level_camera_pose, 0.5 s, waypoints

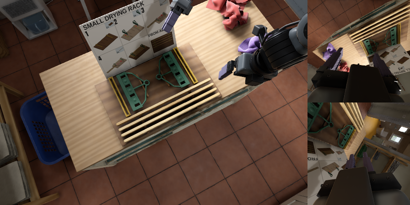R 52 693 500, -49 57 -66, 9 -73 -68, 27. L 264 592 247, -7 99 11, -98 -9 16, 94. Base. Camera 1880, 0 96 27, 100 0 0
R513673375451557434509427432027 L566648312493599511402491516094 B500500500

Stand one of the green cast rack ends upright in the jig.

R509685364444554438461416462027
